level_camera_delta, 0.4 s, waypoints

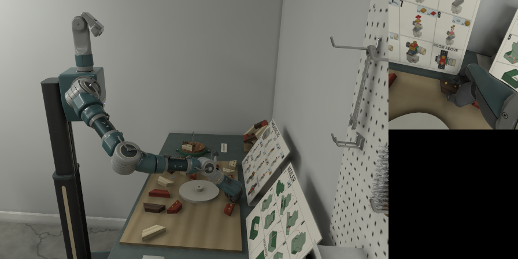R 171 757 1196, 12 92 36, 96 -1 -29, 13, tips 15 27 124, 16 67 125, 6 43 69, -10 41 61, -21 40 55. Base. Camera 1648, 0 35 94, 100 0 0

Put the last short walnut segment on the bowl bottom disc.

R500499499500500500487t501516496i502484496m500500495r500501495l500501497
